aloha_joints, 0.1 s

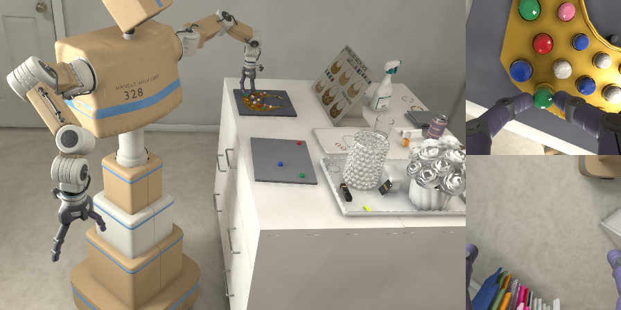R joints -47 138 11 79 -49 38 30, 405 -524 177, 0 0 -100, 0 100 0, 126, tips 0 -74 146, 0 74 147. L joints 76 107 -114 59 -58 22 -148, 23 749 40, 0 0 -100, 97 -26 0, 19, tips 0 18 146, 0 -18 146. Torso joints 620. Base. Camera 1188 -994 1071, -47 68 -56, 78 62 9
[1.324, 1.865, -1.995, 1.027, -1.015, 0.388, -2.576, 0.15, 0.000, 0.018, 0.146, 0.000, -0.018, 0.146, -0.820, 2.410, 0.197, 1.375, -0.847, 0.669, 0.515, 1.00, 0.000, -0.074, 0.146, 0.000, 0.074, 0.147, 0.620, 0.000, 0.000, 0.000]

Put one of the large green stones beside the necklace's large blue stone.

[1.324, 1.870, -1.992, 1.035, -1.015, 0.382, -2.574, 0.03, 0.000, 0.016, 0.145, 0.000, -0.015, 0.146, -0.820, 2.410, 0.197, 1.375, -0.847, 0.669, 0.515, 1.00, 0.000, -0.074, 0.146, 0.000, 0.074, 0.147, 0.620, 0.000, 0.000, 0.000]
